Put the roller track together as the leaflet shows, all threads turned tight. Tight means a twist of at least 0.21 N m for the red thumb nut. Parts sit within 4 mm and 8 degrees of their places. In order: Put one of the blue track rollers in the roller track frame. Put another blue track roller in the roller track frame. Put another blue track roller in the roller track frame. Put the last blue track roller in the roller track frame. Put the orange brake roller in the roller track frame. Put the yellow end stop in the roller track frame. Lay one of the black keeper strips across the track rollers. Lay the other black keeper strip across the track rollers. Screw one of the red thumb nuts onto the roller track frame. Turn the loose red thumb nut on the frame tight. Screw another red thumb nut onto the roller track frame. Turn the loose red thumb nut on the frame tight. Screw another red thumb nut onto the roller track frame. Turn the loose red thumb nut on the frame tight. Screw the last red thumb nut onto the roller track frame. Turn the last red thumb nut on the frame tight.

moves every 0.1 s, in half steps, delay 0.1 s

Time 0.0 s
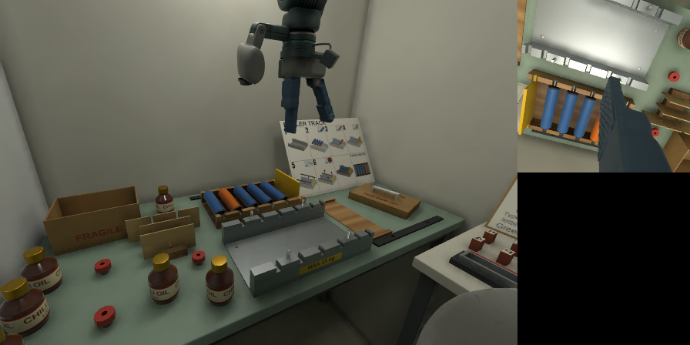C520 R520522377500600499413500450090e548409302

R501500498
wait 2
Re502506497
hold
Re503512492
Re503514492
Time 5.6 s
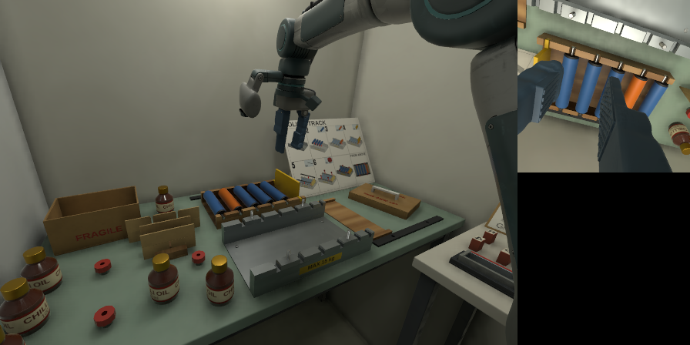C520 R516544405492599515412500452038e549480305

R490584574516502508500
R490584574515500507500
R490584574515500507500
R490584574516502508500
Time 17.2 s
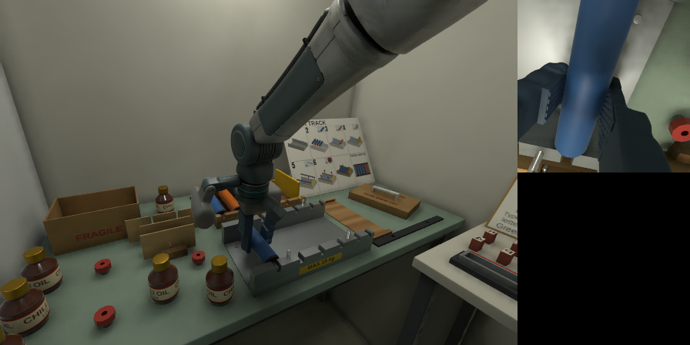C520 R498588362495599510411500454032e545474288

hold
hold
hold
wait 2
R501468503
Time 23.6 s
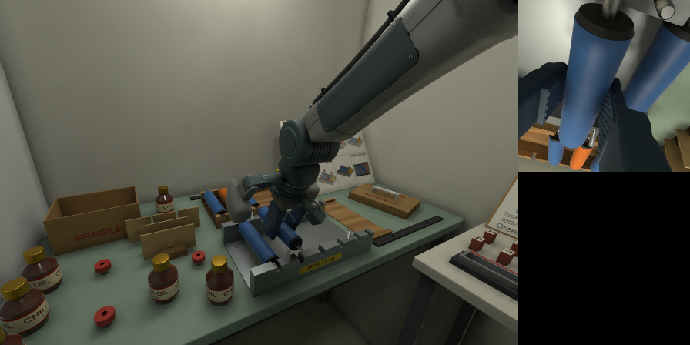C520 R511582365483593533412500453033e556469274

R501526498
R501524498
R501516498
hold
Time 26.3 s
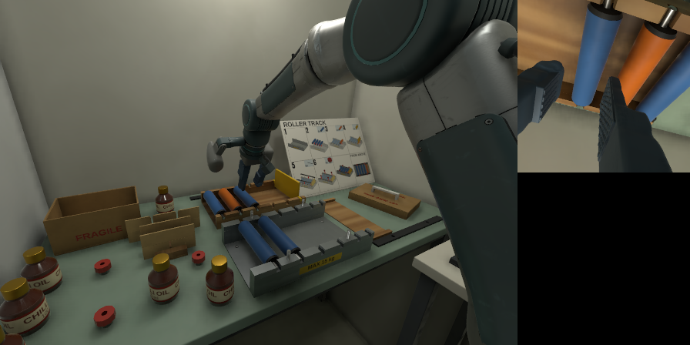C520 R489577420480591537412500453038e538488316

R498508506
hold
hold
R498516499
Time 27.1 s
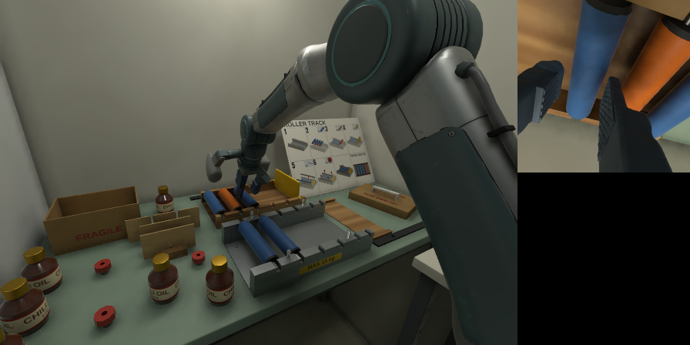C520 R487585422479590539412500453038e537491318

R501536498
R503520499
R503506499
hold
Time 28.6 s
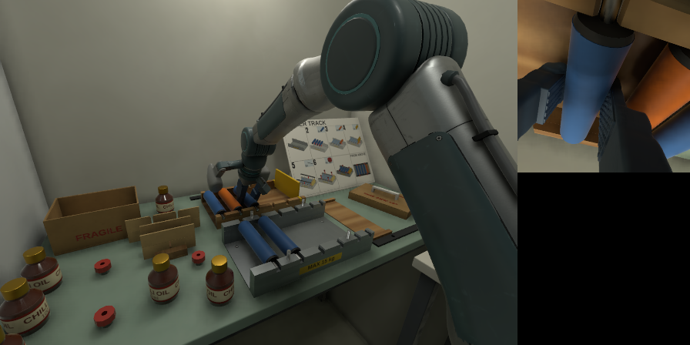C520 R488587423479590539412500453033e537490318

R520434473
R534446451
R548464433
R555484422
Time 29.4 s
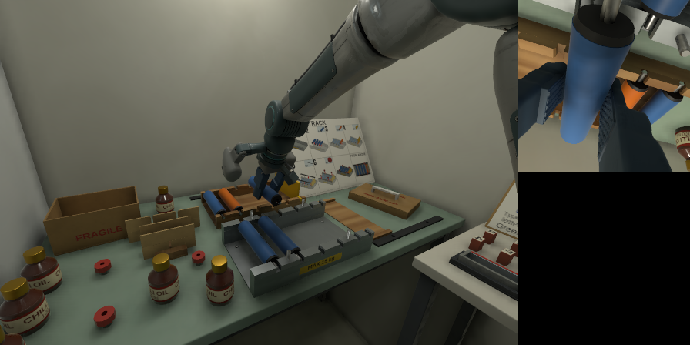C520 R505573397479589539412500452033e551474291

R559506419
R558508418
R555512422
R543522437
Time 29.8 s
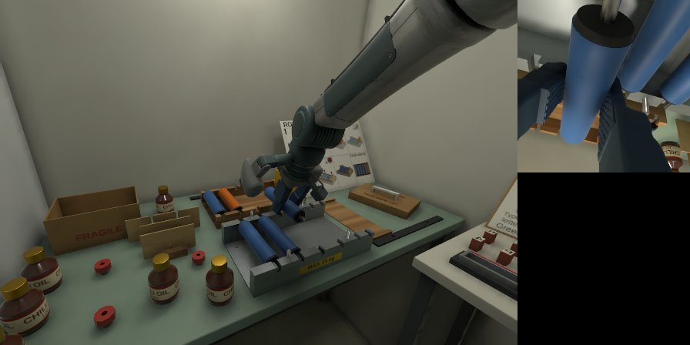C520 R518575380479589539412500453033e558469275

R530526457498502499500
R516518479
R505506492498500499500
R501502498
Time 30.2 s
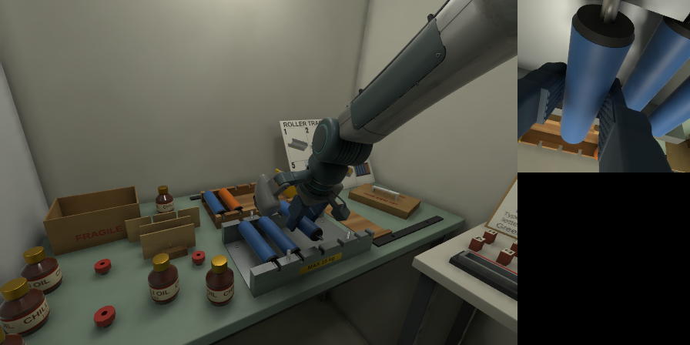C520 R523579372479590539412500453033e559469272

hold
hold
hold
R501510498502500501500
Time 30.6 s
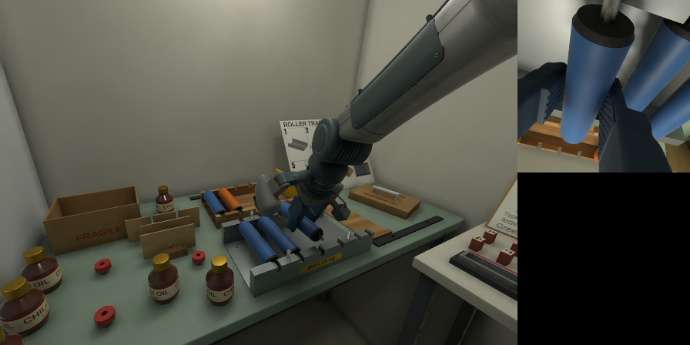C520 R523579372479590538412500453033e559469272

R501522498
R501528498
R501526498
R501526498
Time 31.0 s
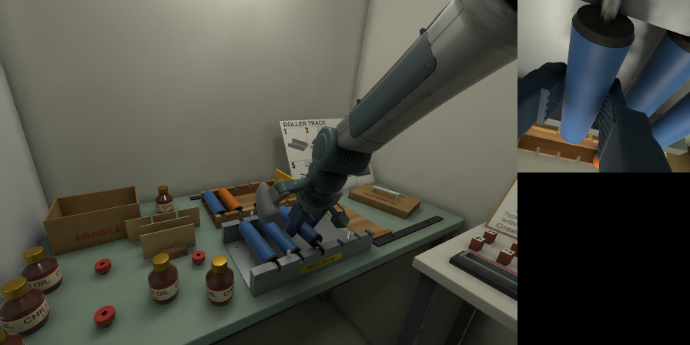C520 R523584372479590539412500453033e558469275

R501526498
R501516498
R501506498
hold
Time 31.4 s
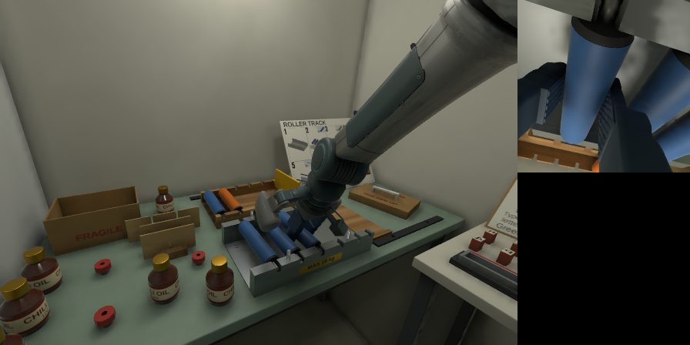C520 R524587372479590539412500453033e558470277

hold
R499504497500500500510
R498502496500500500505
hold
R498500499
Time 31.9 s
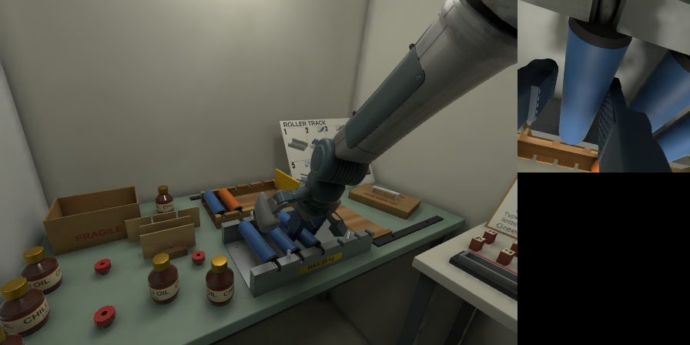C520 R523587372479590539412500453041e558470277

hold
hold
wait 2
R497470501
R488440507
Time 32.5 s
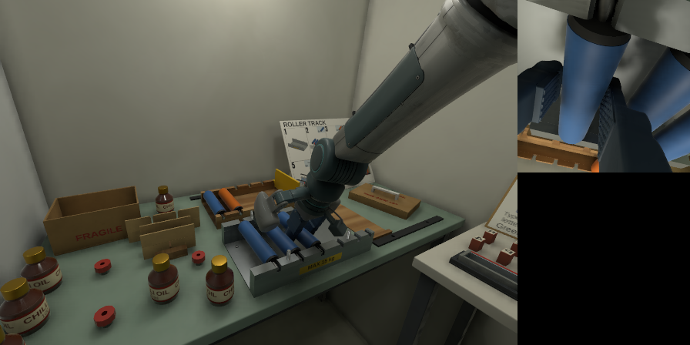C520 R523587372479590539412500453038e558470276

R470432517
R450444530498500499500
R430460543
R415476550498500499500
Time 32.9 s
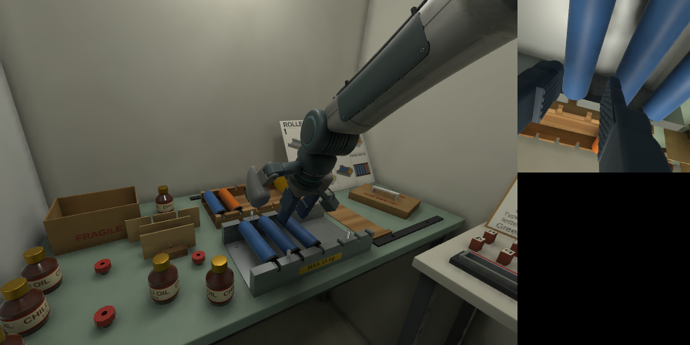C520 R515573377480590538412500453038e556470277

R410490554497498501500
R410498554497498501500
R410500554498500499500
R410500554498500499500
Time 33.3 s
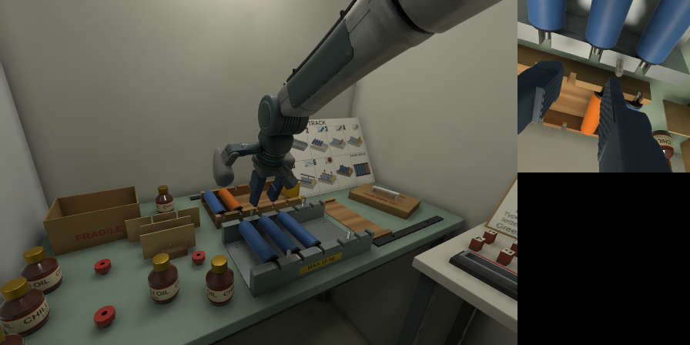C520 R495571389481591536412500453038e546475292

R410502554
R410506554499500502500
R413512553498500499500
R421520549
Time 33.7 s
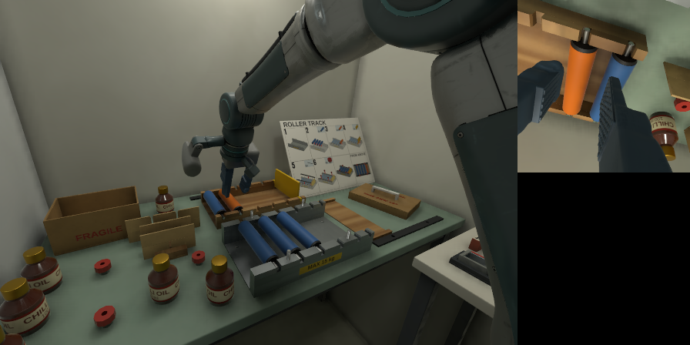C520 R475571402482592534412500453038e534484306

R440534537
R462542523501498503500
R482528510
R496510502
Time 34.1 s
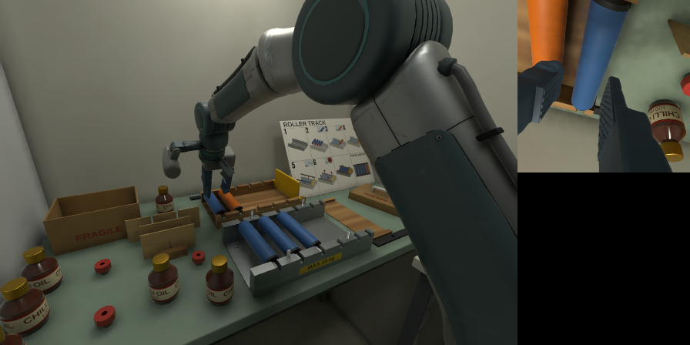C520 R464579409483593533412500453038e526491314

hold
R504500498500500500500
hold
R501500498
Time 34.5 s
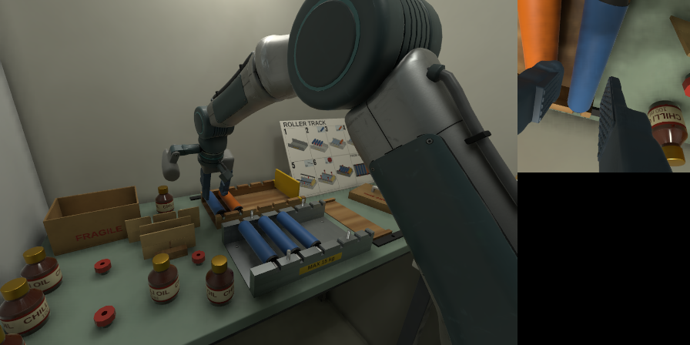C520 R464579409482593533412500453038e527491313

R501504498
R501516498
R501528498
R500536500
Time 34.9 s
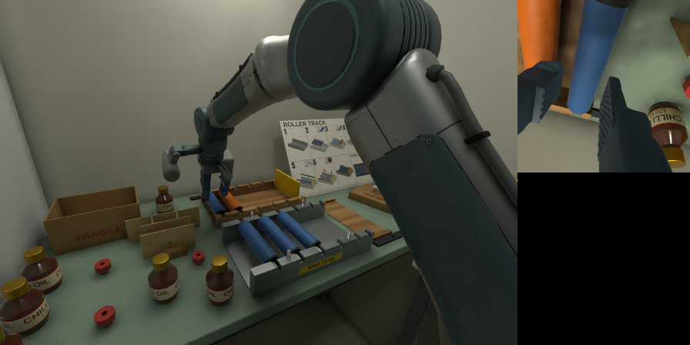C520 R464581409482593533412500453038e526492314

R500538500
R501538498
R503536499
R503522499
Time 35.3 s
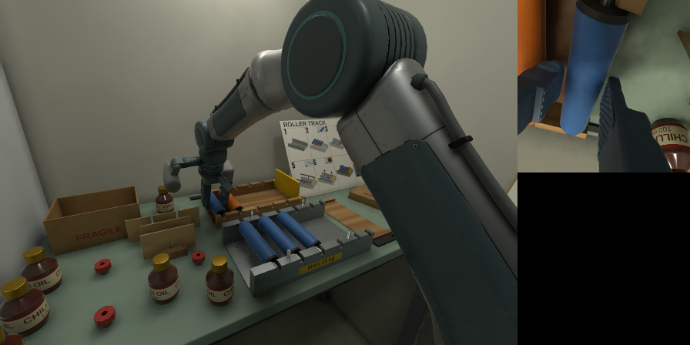C520 R463589409482593533412500453038e525494316

R504506500
hold
hold
R503500499500500500488
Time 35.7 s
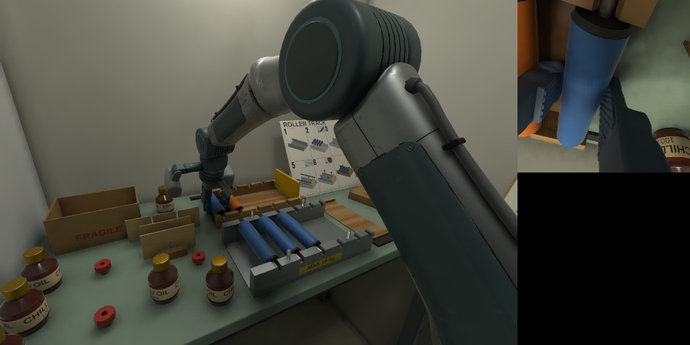C520 R464591410482593533412500453037e525494316

hold
hold
hold
hold
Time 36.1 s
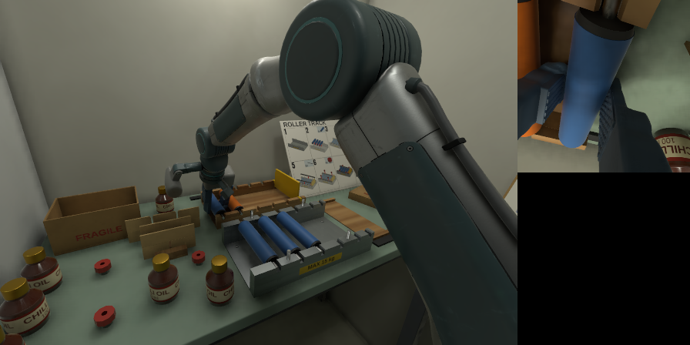C520 R464591410482593533412500453033e525494316

hold
R501468498
R505436496
R514416493
R528420487
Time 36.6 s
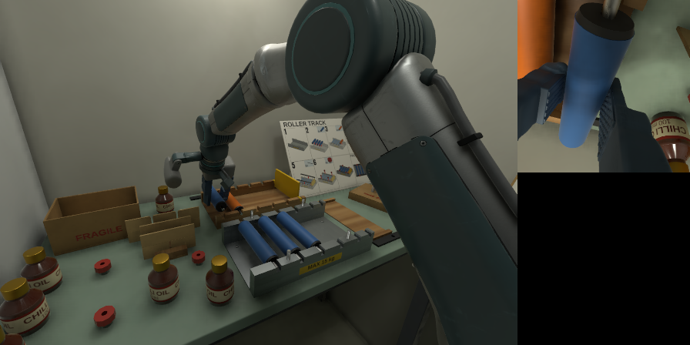C520 R465580409482593533412500453033e527491313

R550428478
R571444467
R589470462
R598492459
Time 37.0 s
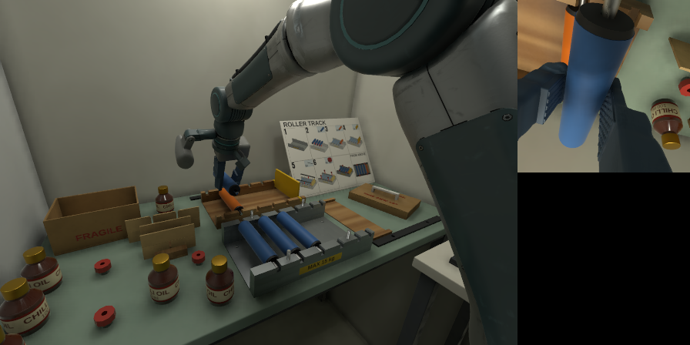C520 R479567403482592533412500452033e538481303

R603506455
R601510454
R603512455
R603512455
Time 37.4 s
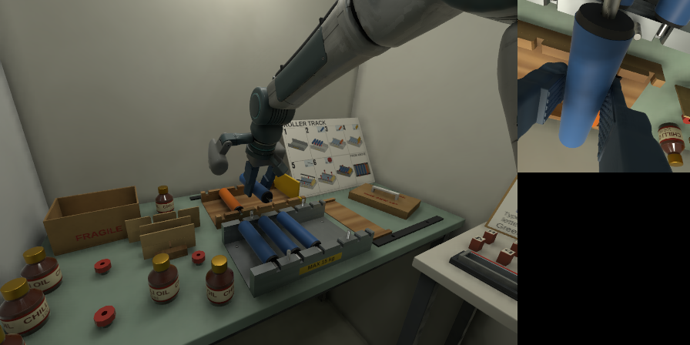C520 R502569393481592533412499452033e549474292

R603512455
R600514455
R600518455497502498500
R596522458
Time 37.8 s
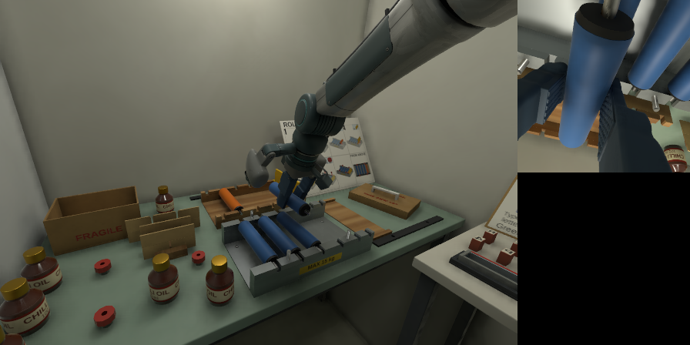C520 R524572384481593533412499453033e557470281

R576532468
R551538476
R525526487
R508508495501500498500
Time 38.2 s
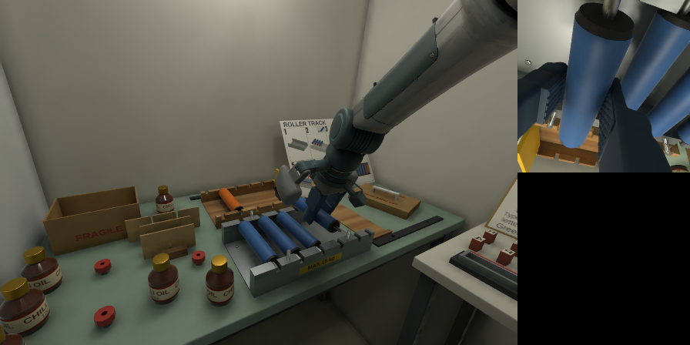C520 R535579378482593532412499453033e560470278

hold
hold
R501512498
R501522498502500501500
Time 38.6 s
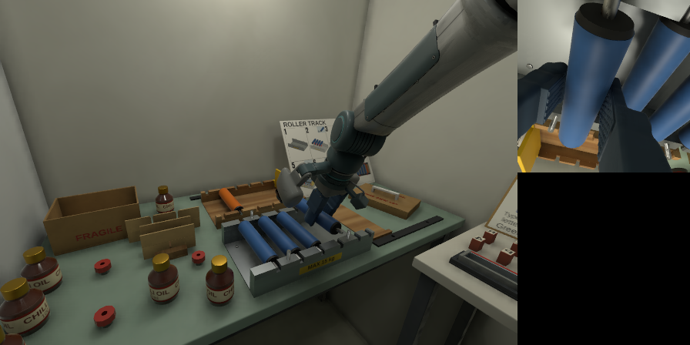C520 R536580379482593533412500453033e560470278

R501528498
R501526498
R501528498
R501526498
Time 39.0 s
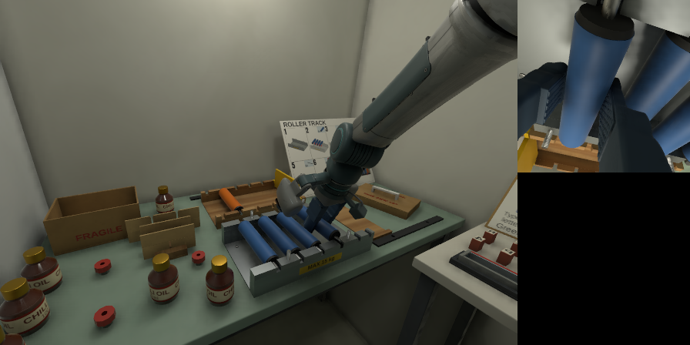C520 R536586379482593533412500453033e559471282

R501516498
hold
hold
R499504497499500502510
R498502496499500502505
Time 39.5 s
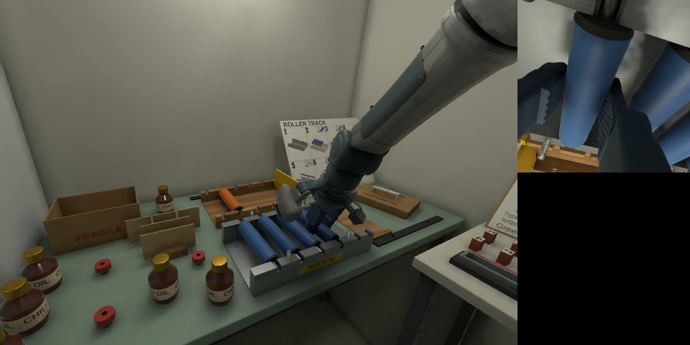C520 R536587379482592534412500453033e559471283

hold
hold
hold
hold
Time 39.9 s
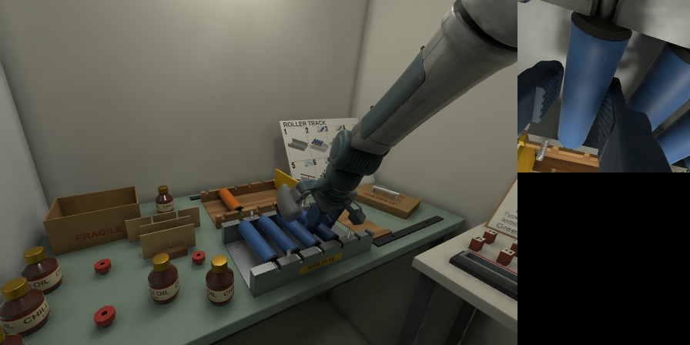C520 R535587378481593533412499453038e559471283

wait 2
R494472501
R487444506
R468438517498500499500
R446450532
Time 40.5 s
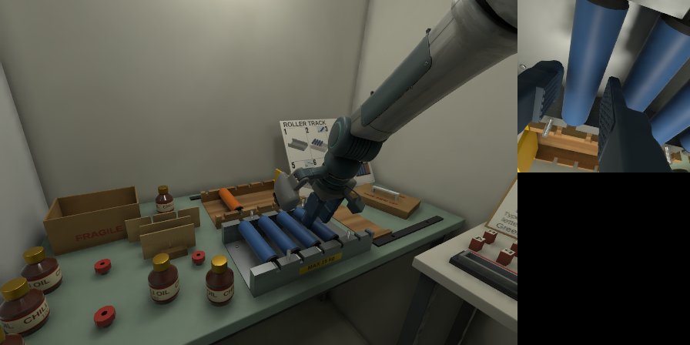C520 R532578380482593533412499453038e559470280

R430468543497498498500
R419484548497498498500
R411496552497500498500
R411502552497500498500
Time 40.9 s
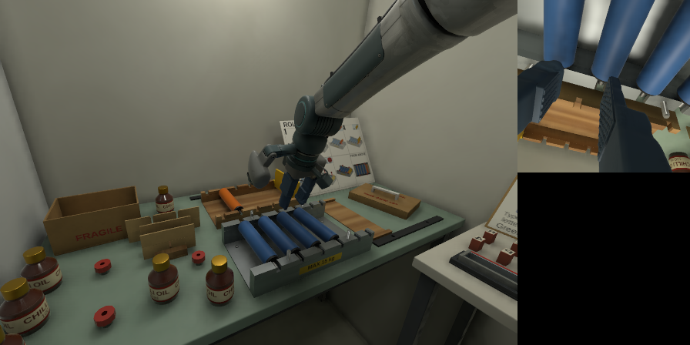C520 R515573391484594530412500453038e553473290

R413506551
R413506551497500501500
R413506551497500501500
R414508552498500499500
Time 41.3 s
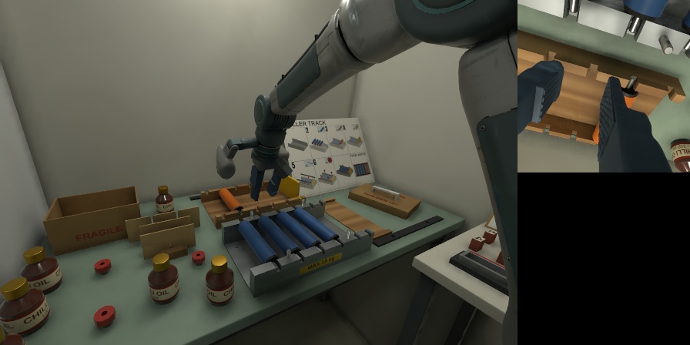C520 R496574403485595527412500453038e542481305

R415510550498500499500
R418512549498500499500
R435520539498500499500
R452524526
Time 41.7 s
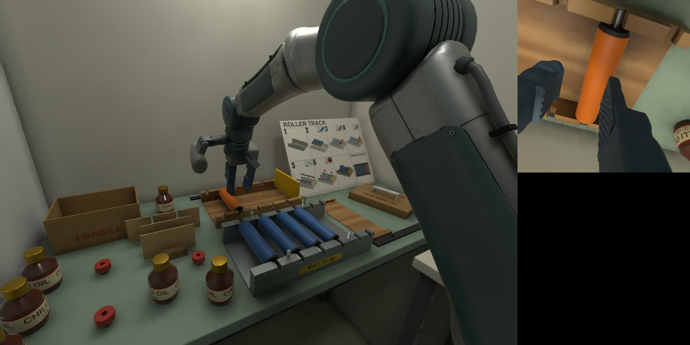C520 R478577413488596524412501453038e531492317

R477516514
hold
hold
hold
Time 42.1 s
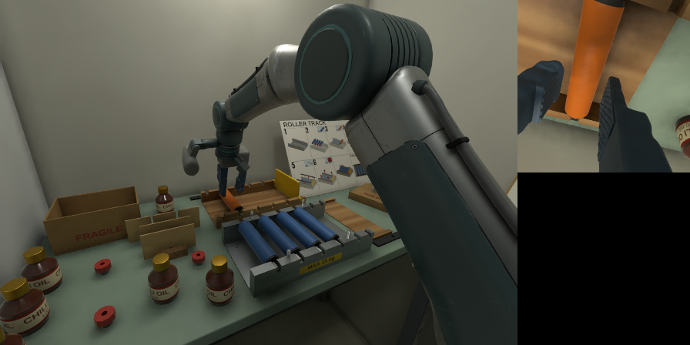C520 R475579415487596525412500453038e529494320

R503514499499498502500
R504530500
R503540499
R501540498
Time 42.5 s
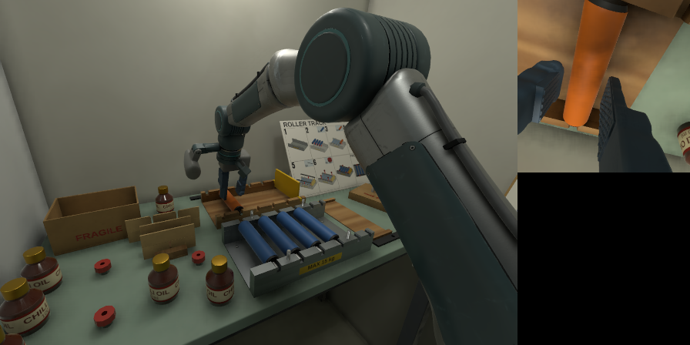C520 R476584415486596524412500452038e529496321

R501538498
R501534498
R503520499
hold
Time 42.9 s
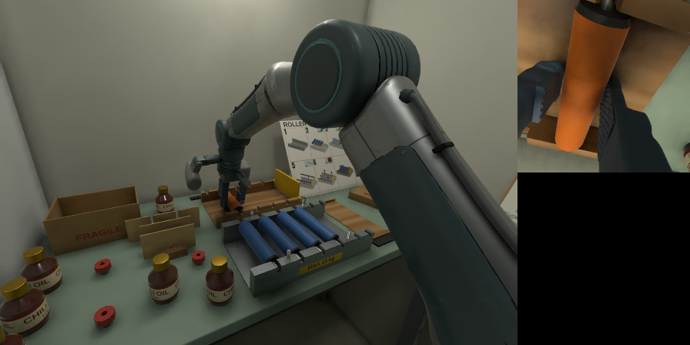C520 R476591416486596524412500452038e528497322

R503500499
R501502498500500500487
hold
R501500498
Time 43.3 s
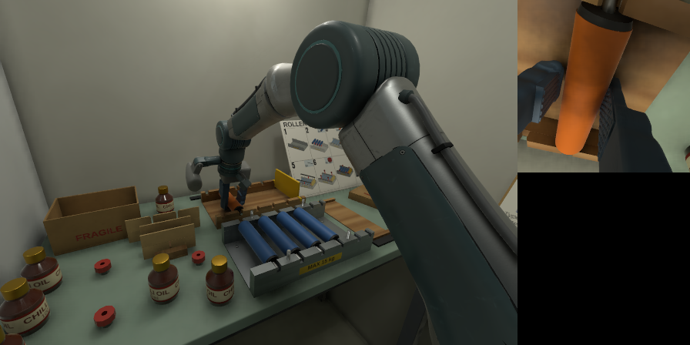C520 R476591416486596524412500452037e528497322

hold
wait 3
R501500498500500500490
hold
hold
